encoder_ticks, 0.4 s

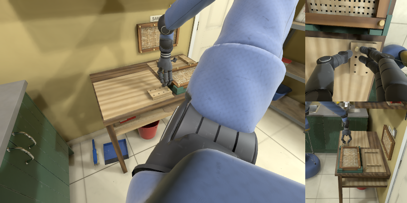R joints 10 129 -47 116 -44 21 -39, 370 -791 72, 0 0 -100, -81 59 0, 17, tips 0 -21 177, 15 19 178, -15 19 178. Torso joints 561. Base. Head -63 42. Camera 90 -83 583, 34 -66 -67, -89 -45 0
2163,3520,1509,3371,1553,2286,1607,17,0,-21,177,15,19,178,-15,19,178,561,0,0,2048,1332,2523

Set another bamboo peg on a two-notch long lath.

2159,3505,1504,3369,1558,2271,1607,18,0,-22,177,15,19,178,-15,18,178,561,0,0,2048,1332,2523
